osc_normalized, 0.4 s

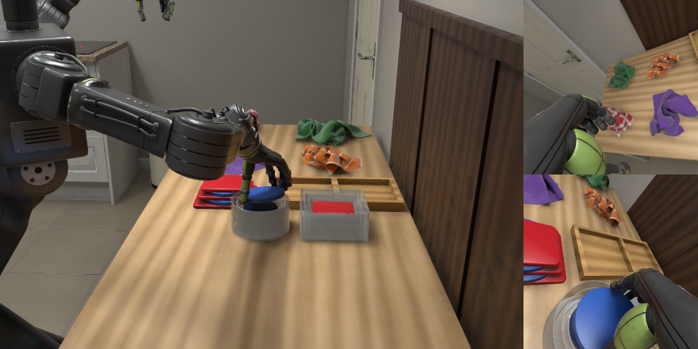R 466 -177 94, 1 4 -100, 93 36 3, 96, tips 15 -11 123, 21 102 125, 4 103 125, -13 100 121, -28 97 105. L 398 371 445, 0 0 -100, -100 0 0, 55, tips 15 -12 124, 21 -82 126, 4 -82 125, -12 -83 122, -27 -84 109. Base. Camera -47 -1216 591, 41 83 -37, 90 -44 0

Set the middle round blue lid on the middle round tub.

[-0.010, 0.009, -0.023, 0.169, 0.055, -0.001, -0.76, -0.002, -0.007, -0.002, 0.003, 0.007, -0.001, 0.000, 0.000, 0.000, 0.000, 0.000, 0.000, 0.000, 0.000, 0.000, -0.001, 0.002, 0.000, 0.000, 0.000, 0.000, -0.14, 0.000, 0.000, 0.000, 0.000, 0.000, 0.000, 0.000, 0.000, 0.000, 0.000, 0.000, 0.000, 0.000, 0.000, 0.000, 0.000, 0.000, 0.000]
